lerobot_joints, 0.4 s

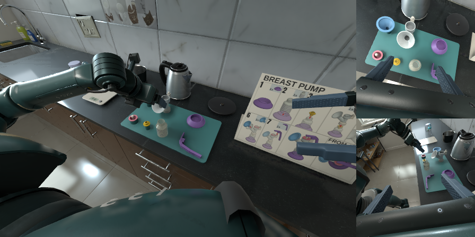R joints 33 47 -1 133 -70 82 -18, 336 -132 345, 12 88 -45, 99 -14 1, 110. L joints 60 67 -54 135 -123 84 58, 441 245 217, 58 -5 -81, -7 -100 1, 94. Torso joints 459. Base. Head 19 46. Camera 106 26 528, 66 23 -72, 33 -95 0
{"right_j1.pos": 32.9, "right_j2.pos": 47.1, "right_j3.pos": -0.9, "right_j4.pos": 132.6, "right_j5.pos": -70.1, "right_j6.pos": 82.1, "right_j7.pos": -18.1, "right_grip.pos": 100, "left_j1.pos": 60.0, "left_j2.pos": 67.2, "left_j3.pos": -54.0, "left_j4.pos": 134.8, "left_j5.pos": -122.6, "left_j6.pos": 84.2, "left_j7.pos": 58.1, "left_grip.pos": 86, "t1.pos": 458.9, "forward.pos": 0.0, "left.pos": 0.0, "turn_left.pos": 0.0, "pan.pos": 19.0, "tilt.pos": 45.9}

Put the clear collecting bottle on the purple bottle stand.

{"right_j1.pos": 32.8, "right_j2.pos": 47.1, "right_j3.pos": -0.9, "right_j4.pos": 132.6, "right_j5.pos": -70.1, "right_j6.pos": 82.1, "right_j7.pos": -18.1, "right_grip.pos": 100, "left_j1.pos": 51.3, "left_j2.pos": 64.7, "left_j3.pos": -60.0, "left_j4.pos": 137.1, "left_j5.pos": -135.5, "left_j6.pos": 83.4, "left_j7.pos": 66.5, "left_grip.pos": 72, "t1.pos": 459.0, "forward.pos": -0.1, "left.pos": 0.1, "turn_left.pos": 0.0, "pan.pos": 19.0, "tilt.pos": 45.9}
